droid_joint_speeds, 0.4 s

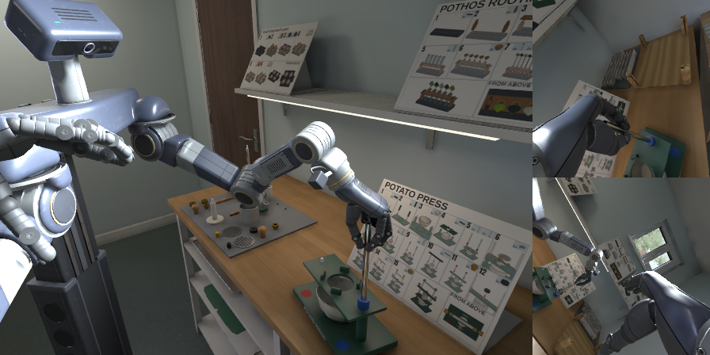R joints 81 70 -5 102 117 -102 -34, 320 -361 539, 67 23 -71, 36 73 58, 96, tips 15 -12 123, 21 106 124, 4 106 125, -13 107 122, -28 104 102. L joints -7 68 -33 63 17 -90 28, 642 -13 284, -1 0 -100, -99 14 1, 5, tips 17 -38 124, 23 -54 125, 6 -62 125, -10 -40 60, -22 -40 54. Torso joints 709. Base. Camera 569 -629 675, -19 91 -37, 98 18 -6

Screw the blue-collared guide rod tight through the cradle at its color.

[0.00, 0.02, 0.00, 0.00, 0.01, 0.00, 0.02, 0.00, 0.000, 0.000, 0.000, 0.000, 0.000, 0.000, 0.000, 0.000, 0.000, 0.000, 0.000, 0.000, 0.000, 0.000, 0.000, -0.48, 0.35, -0.09, -0.77, -0.67, -0.54, 1.64, 1.00, 0.004, -0.033, -0.012, -0.002, 0.015, -0.005, 0.000, 0.015, -0.006, 0.001, 0.001, -0.014, 0.001, -0.003, -0.010, -0.003, 0.000, 0.000, 0.000]
